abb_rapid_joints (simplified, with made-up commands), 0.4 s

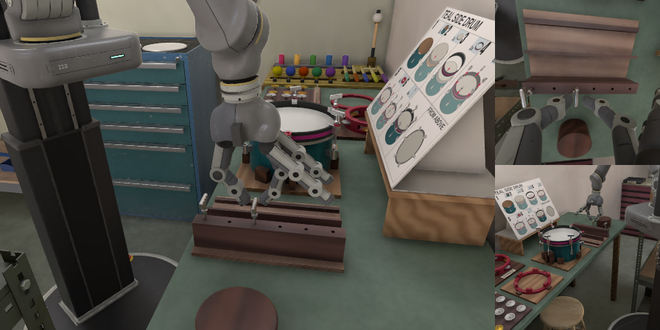R joints 6 41 14 108 -22 30 -22, 599 65 124, 9 5 -99, 85 51 10, 15, tips 0 -20 176, 30 125 157, 0 18 178, -30 124 157. Torso joints 891. Base. Camera 954 -342 468, -59 65 -47, 75 66 -2
MoveAbsJ [5.5,41.5,13.6,108.5,-22.1,30.5,-21.9], v10, fine, tool0;
g_MoveTo 15.3;
Set_thumb [0.0,-20.4,176.1];
Set_index [30.3,124.6,157.0];
Set_middle [0.0,18.1,178.0];
Set_ring [-30.3,124.4,157.3];
Set_torso [891.5];
Set_base [0.0,0.0,0.0];

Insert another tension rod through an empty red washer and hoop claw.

MoveAbsJ [5.0,43.1,13.0,108.2,-22.1,28.8,-21.1], v40, fine, tool0;
g_MoveTo 15.5;
Set_thumb [0.0,-19.8,176.1];
Set_index [30.3,124.1,157.5];
Set_middle [0.0,17.4,178.0];
Set_ring [-30.3,124.8,156.8];
Set_base [-0.1,0.0,0.0];
